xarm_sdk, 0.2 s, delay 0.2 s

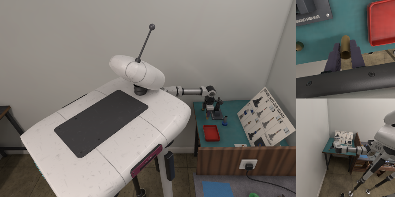R 803 27 81, -1 0 -100, -74 -67 1, 19. Base. Camera -225 -500 1154, 51 60 -62, 70 -71 -11
arm.set_servo_cartesian([802.7, 26.8, 80.5, 179.6, 0.3, -47.7])
arm.set_gripper_position(145)
base.move(0.0, 0.0, 0.0)

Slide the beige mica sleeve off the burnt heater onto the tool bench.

arm.set_servo_cartesian([802.4, 26.7, 40.9, 179.9, 0.0, -49.6])
arm.set_gripper_position(98)
base.move(-0.1, 0.1, 0.0)
